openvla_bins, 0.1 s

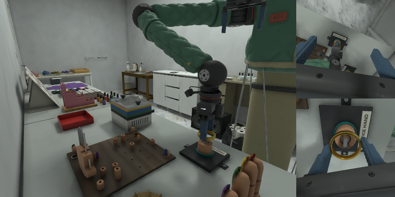R 209 122 558, 2 96 27, 61 -22 76, 60. L 354 -270 598, 2 96 27, 75 16 -64, 110. Base. Camera 1167, -2 -96 -27

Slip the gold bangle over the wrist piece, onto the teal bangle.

129 134 129 128 128 128 115 128 128 128 128 128 128 255 128 128 128
